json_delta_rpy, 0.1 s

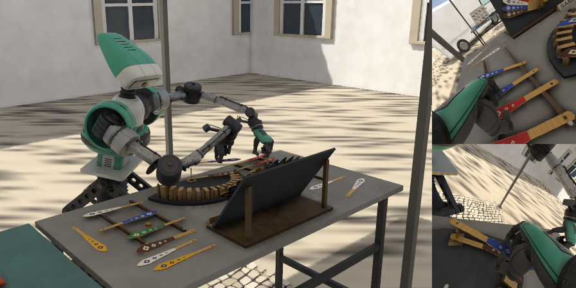R 440 32 88, -14 -3 -99, -34 94 1, 9, tips 18 30 106, 18 63 108, 6 43 69, -10 41 61, -21 40 55. L 606 274 37, -8 -11 -99, -76 65 -1, 17, tips 17 -25 106, 17 -70 107, 6 -43 74, -10 -40 66, -22 -39 59. Base. Camera 778 -1952 757, -16 95 -28, 99 17 -1

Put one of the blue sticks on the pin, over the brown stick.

{"right": {"position": {"x": 2.2, "y": -1.1, "z": -3.4}, "grip": 0.05}, "left": {"grip": 0.18}}
